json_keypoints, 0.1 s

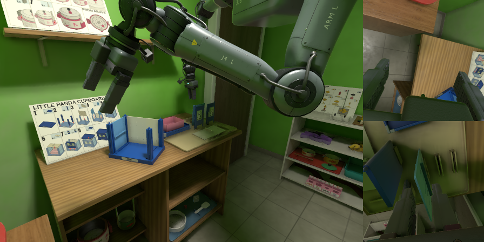R 68 -686 222, -15 -7 -99, 44 -90 0, 26. L 524 127 410, 49 -11 -86, 47 -80 37, 94. Base. Camera 424 587 500, -20 -92 -33, -98 21 2
{"right": {"points": [85.8, -677.5, 340.6, 57.9, -665.4, 222.3, 77.9, -706.5, 222.2]}, "left": {"points": [464.2, 140.2, 513.2, 550.6, 81.7, 430.9, 496.5, 172.7, 388.5]}, "base": [0.0, 0.0, 0.000]}

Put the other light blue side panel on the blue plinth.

{"right": {"points": [61.9, -702.8, 319.0, 33.1, -694.0, 200.6, 56.5, -733.2, 200.8]}, "left": {"points": [464.3, 140.4, 513.2, 550.7, 82.0, 430.9, 496.5, 172.9, 388.5]}}
